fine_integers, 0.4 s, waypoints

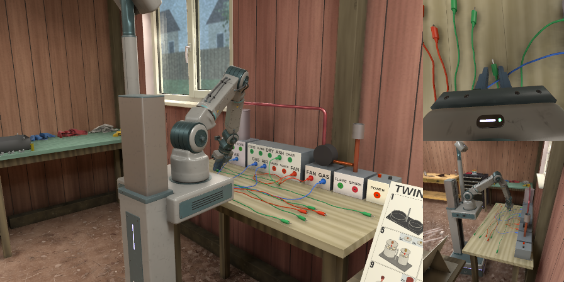R 527 287 22, 6 49 -87, 99 -13 0, 22. Base. Camera -765 -890 522, 71 67 -19, 68 -73 -2
52688,28738,2209,-20629,-18191,-5451,2204,0,0,0

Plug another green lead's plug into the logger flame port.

52341,28762,1349,-20627,-18190,-5442,2203,7,0,-2
